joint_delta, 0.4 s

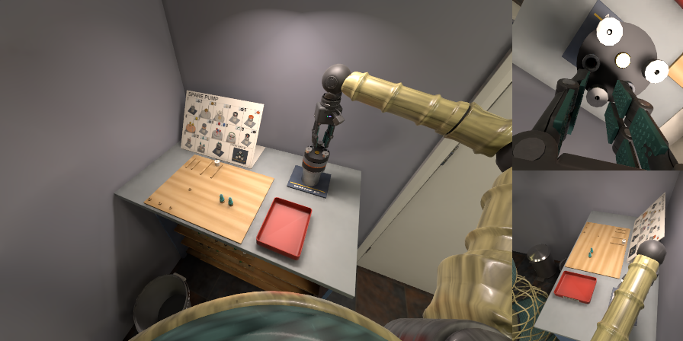R joints 101 66 88 104 -84 -97 -126, 706 -415 1078, -1 0 -100, 28 96 -1, 32. Torso joints 664. Base. Head -13 43. Camera 132 -20 1518, 71 -16 -68, -23 -97 0

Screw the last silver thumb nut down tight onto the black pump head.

R481501519502491497196481 T505 B500500500
